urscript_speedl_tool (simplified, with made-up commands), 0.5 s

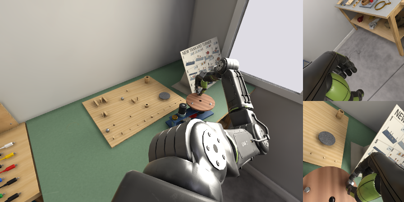R 254 471 636, 0 100 1, -36 0 93, 3, tips 15 33 123, 16 58 125, 7 45 63, -10 43 56, -22 42 50. L -374 311 -515, -1 100 0, 91 1 42, 41, tips 15 -19 124, 21 -75 125, 4 -75 125, -13 -75 121, -28 -76 109. Base. Head -70 40. Camera 595, 0 64 77, 100 0 0

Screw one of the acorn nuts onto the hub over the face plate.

right: speedl(in_tool([0.085, -0.007, 0.000, -0.01, -0.01, -0.04]), a=5)
right: rq_move(255)
right: set_thumb([0.000, 0.000, 0.000])
right: set_index([0.000, 0.000, 0.000])
right: set_middle([0.000, 0.000, 0.000])
right: set_ring([0.000, 0.000, 0.000])
right: set_little([0.000, 0.000, 0.000])
left: speedl(in_tool([0.001, 0.000, 0.000, 0.00, 0.00, 0.00]), a=5)
left: rq_move(148)
left: set_thumb([0.000, 0.000, 0.000])
left: set_index([0.000, 0.000, 0.000])
left: set_middle([0.000, 0.000, 0.000])
left: set_ring([0.000, 0.000, 0.000])
left: set_little([0.000, 0.000, 0.000])
set_base([0.000, 0.000, 0.000])
set_head([0.00, 0.00])
